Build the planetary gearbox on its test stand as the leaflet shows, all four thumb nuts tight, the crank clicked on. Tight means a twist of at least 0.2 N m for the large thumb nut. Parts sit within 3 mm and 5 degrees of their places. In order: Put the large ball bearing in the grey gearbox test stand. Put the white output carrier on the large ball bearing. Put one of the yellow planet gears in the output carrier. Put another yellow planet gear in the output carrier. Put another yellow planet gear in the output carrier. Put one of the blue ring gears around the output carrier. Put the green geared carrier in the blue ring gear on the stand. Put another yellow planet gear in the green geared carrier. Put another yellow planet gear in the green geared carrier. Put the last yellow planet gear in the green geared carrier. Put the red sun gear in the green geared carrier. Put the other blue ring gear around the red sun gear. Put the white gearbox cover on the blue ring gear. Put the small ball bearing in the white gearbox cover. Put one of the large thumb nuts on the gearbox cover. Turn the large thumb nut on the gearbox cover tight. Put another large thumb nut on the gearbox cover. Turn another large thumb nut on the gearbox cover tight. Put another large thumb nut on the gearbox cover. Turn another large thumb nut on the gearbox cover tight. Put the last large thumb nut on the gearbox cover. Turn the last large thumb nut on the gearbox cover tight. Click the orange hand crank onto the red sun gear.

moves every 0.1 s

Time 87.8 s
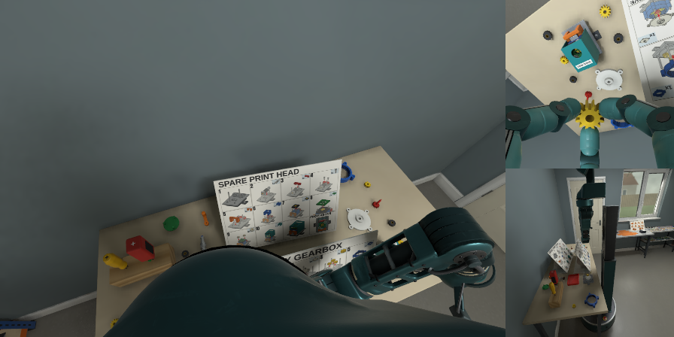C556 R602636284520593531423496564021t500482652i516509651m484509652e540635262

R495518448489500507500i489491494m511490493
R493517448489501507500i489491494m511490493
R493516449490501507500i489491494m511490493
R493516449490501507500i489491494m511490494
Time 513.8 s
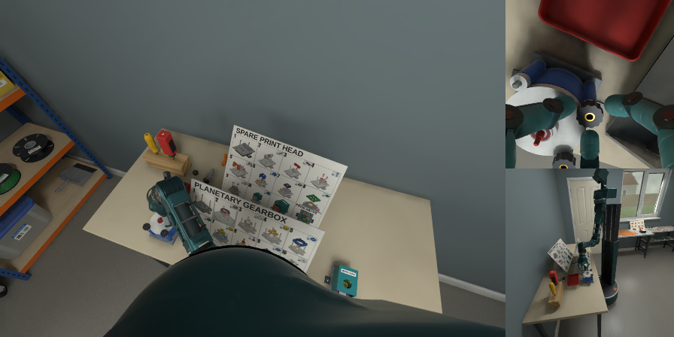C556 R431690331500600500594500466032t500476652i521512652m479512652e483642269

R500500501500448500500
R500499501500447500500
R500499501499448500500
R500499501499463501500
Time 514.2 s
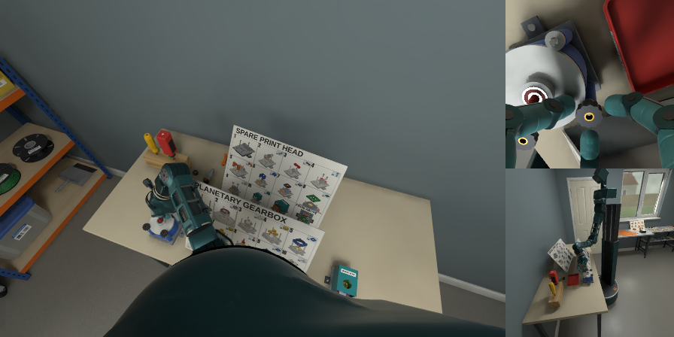C556 R431690331500600500592500538032t500476652i521512652m479512652e480637279

R499500500499483501500
hold
hold
hold
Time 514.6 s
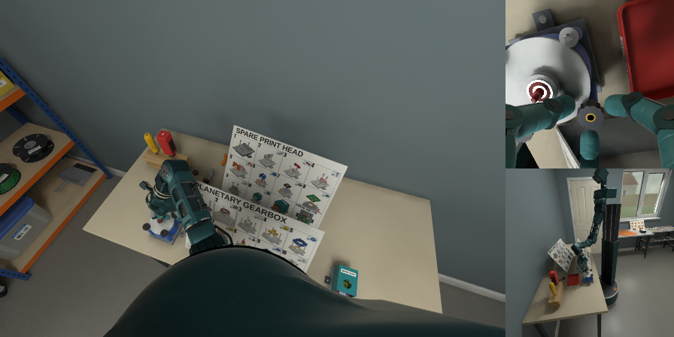C556 R431690331500600500589501545032t500476652i521512652m479512652e479636282

hold
R500500501
R500501501
hold
hold
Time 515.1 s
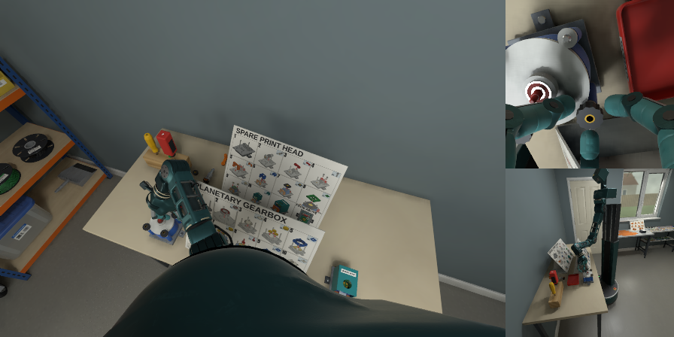C556 R431691331500600500589500545032t500476652i521512652m479512652e479636282

hold
Rt500504500i496498500m504498500
hold
Rt500504500i496498500
Rt500504500i496498500m504498500
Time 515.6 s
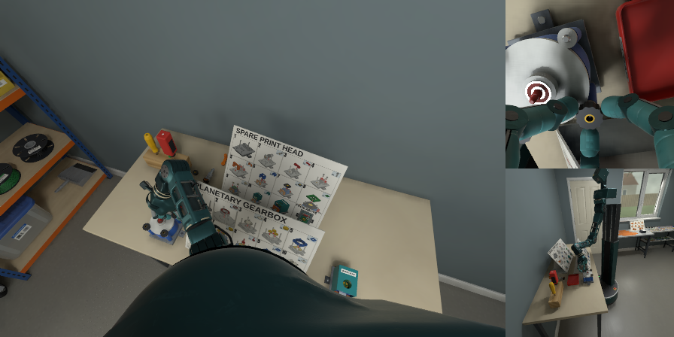C556 R431691331500600500589500545026t500479652i518511652m481511652e479636282

Rt500504500i496498500m504498500
Rt500499500i496498500m500500501
Rt500507497i491495495m509495495
Rt500517491i479488486m522488486
Rt500523487i473484480m528484480
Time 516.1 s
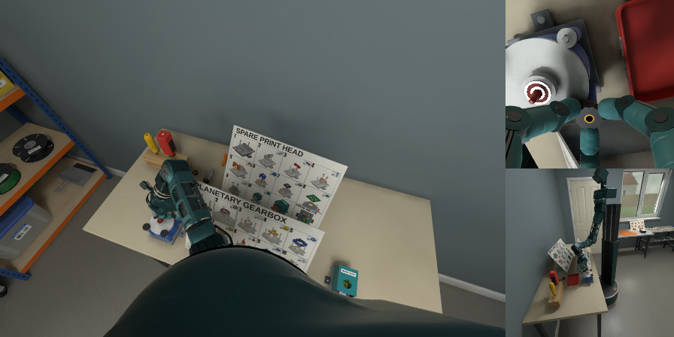C556 R431691331500600500589500545020t500482652i515509652m484509652e479636282

Rt500519490i477487485m523487485
hold
Rt500519490i477486484m524486484
Ri476486484
Rt500520489i475486483m525485483
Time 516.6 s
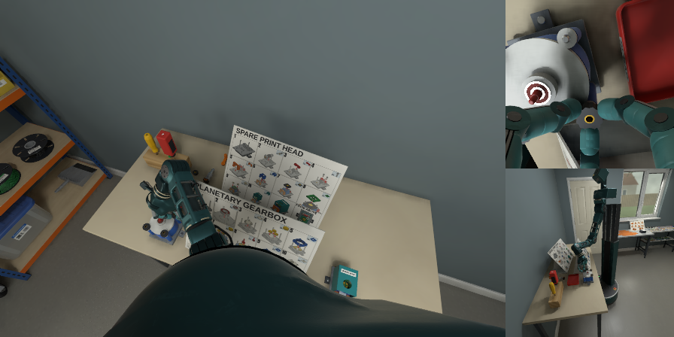C556 R431691331500600500589500545019t500482651i515509652m484509651e479636282

hold
Rt500521488i474485482m526485482
hold
R500498499t500522488i473484481m527484481
Ri473484480
Rt500523487i471483479m529483479
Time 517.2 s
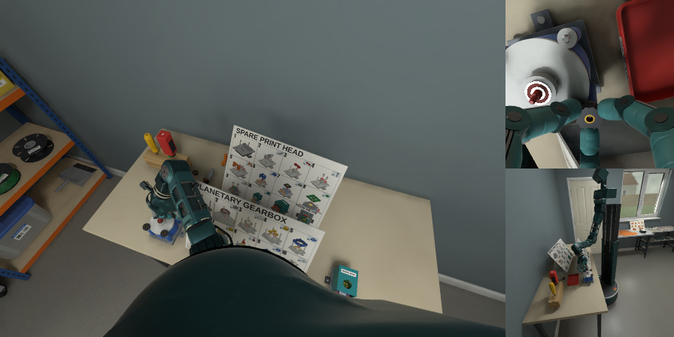C556 R431691331500600500589500545019t500483651i515509652m484509651e479636281

Rt500525486i470482477m531482477
hold
R500498500500504500500m530482477
R500498500500515500500m530482477
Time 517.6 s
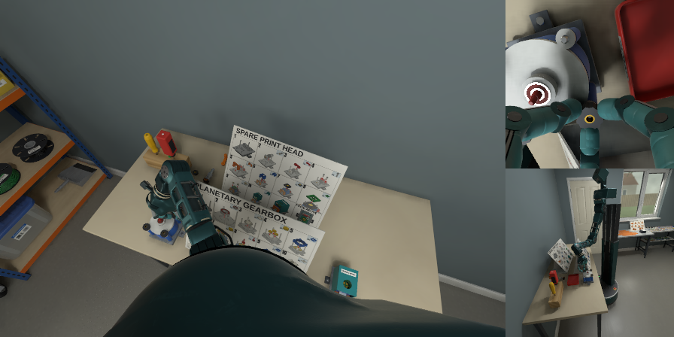C556 R431691331500600499591500541019t500483651i515509651m484509651e479636281

R500498500501525500500
R500498499501529500500
R500498499500526500500
R500498499500515500500
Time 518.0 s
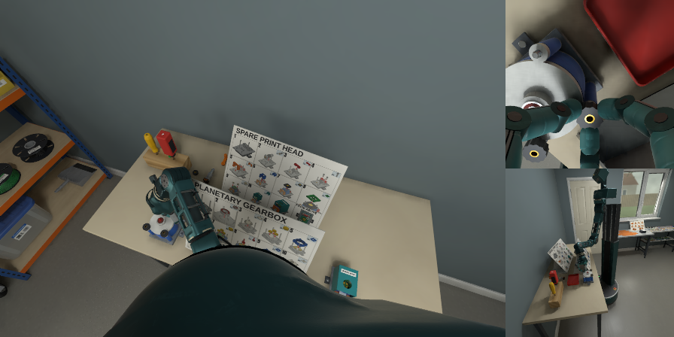C556 R431691331500600500600500507019t500483651i515509652m484509651e481639276

hold
hold
R500498499500500500500
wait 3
R500498500500512500500
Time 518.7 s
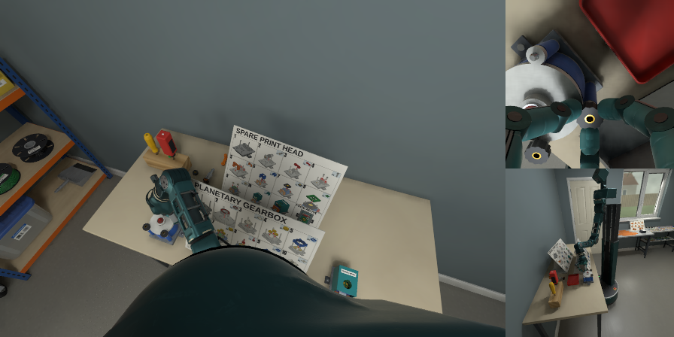C556 R431691331500600500600500503018t500483651i515509652m484509651e482639275

R500498500500524500500
R500498499501530500500
R500498499501528500500
R500498499500518500500
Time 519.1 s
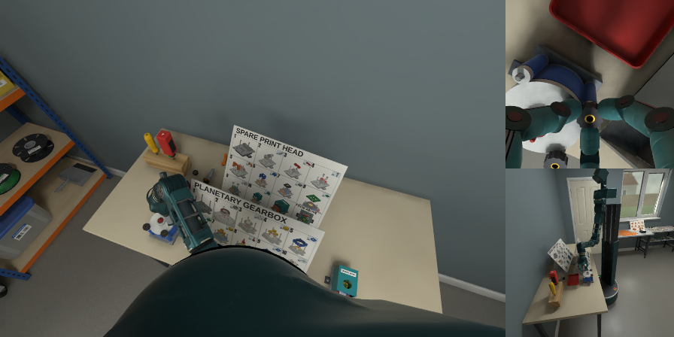C556 R431691331500600500596500470018t500483651i515509652m485509651e483641270

hold
hold
hold
R500498499500507500500
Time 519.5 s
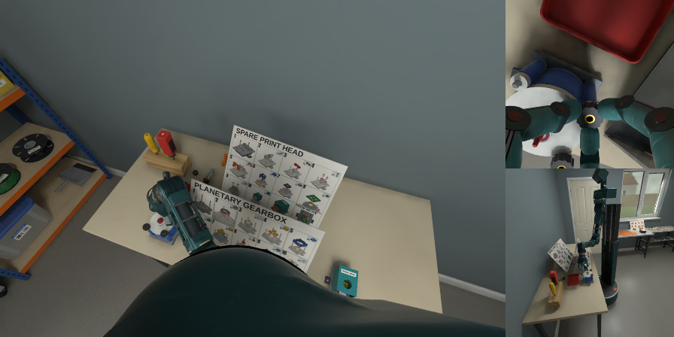C556 R431691331500600500592500460018t500483651i515509652m484509651e483642269

R500498499500515500500
R500498499501518500500
R500498499501517500500
R500498500500511500500
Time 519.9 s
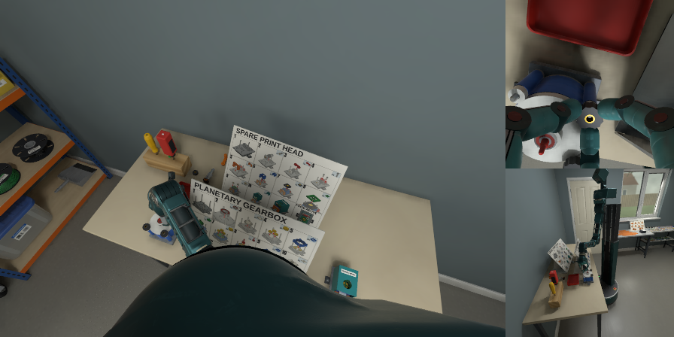C556 R431691331500600500581500441018t500483651i515509652m485509651e483642267

hold
hold
Rt500519490i476486484m524486484
Rt500507497i491495496m509495496
Rt500499500i501500500m499500500
